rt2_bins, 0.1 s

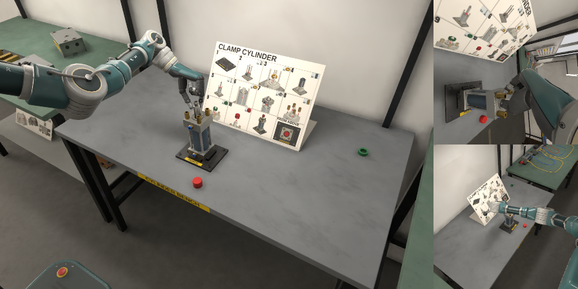R 638 -364 195, -36 -35 -87, 69 -72 0, 3, tips 15 34 124, 16 59 126, 7 44 64, -9 42 57, -22 41 52. Base. Camera -12 -885 771, 61 42 -67, 53 -85 -6

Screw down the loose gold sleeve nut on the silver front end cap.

0 128 128 128 128 128 164 243 128 127 128 128 129 128 128 128 128 128 128 128 128 128 128 128 128 128
